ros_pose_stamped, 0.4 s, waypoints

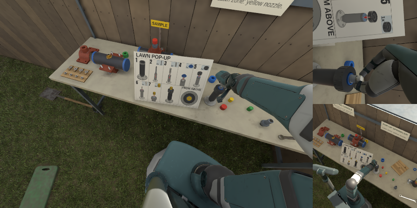R 515 104 174, 43 -33 -84, 65 76 4, 5, tips 15 32 124, 16 59 125, 7 44 63. Base. Camera -4 207 658, 41 25 -88, 53 -85 0
pose: {position: {x: 0.5153, y: 0.1040, z: 0.1741}, orientation: {x: 0.338, y: 0.897, z: -0.083, w: 0.273}}
gripper: {position: 0.0049}
thumb: {thumb_x: 0.0154, thumb_y: 0.0317, thumb_z: 0.1238}
index: {index_x: 0.0162, index_y: 0.0590, index_z: 0.1253}
middle: {middle_x: 0.0067, middle_y: 0.0441, middle_z: 0.0632}
base: {forward: 0.0000, left: 0.0000, turn_left: 0.000}

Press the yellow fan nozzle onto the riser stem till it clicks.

pose: {position: {x: 0.5286, y: 0.0835, z: 0.1732}, orientation: {x: 0.390, y: 0.886, z: -0.082, w: 0.238}}
gripper: {position: 0.0311}
thumb: {thumb_x: 0.0155, thumb_y: 0.0155, thumb_z: 0.1240}
index: {index_x: 0.0161, index_y: 0.0791, index_z: 0.1252}
middle: {middle_x: 0.0067, middle_y: 0.0433, middle_z: 0.0703}
base: {forward: -0.0001, left: 0.0000, turn_left: 0.000}
